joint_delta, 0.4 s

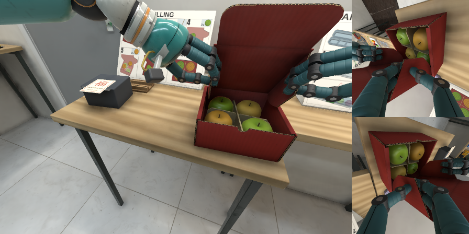R joints 53 65 -51 114 75 -35 -43, 502 -100 154, 42 68 -60, -30 73 62, 0, tips 0 -6 144, 12 10 147, -12 10 148. L joints 52 60 -50 117 -118 39 148, 491 67 153, 43 -67 -60, 28 73 -62, 2, tips 0 7 144, 12 -11 148, -12 -12 148. Torso joints 470. Base. Head 20 37. Camera 189 30 274, 75 27 -61, 34 -94 0

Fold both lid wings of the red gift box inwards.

R346456540532197608524500t500509497i500487495m500485493 L338448541527235406468498t500489496i500514494m500514495 E500499
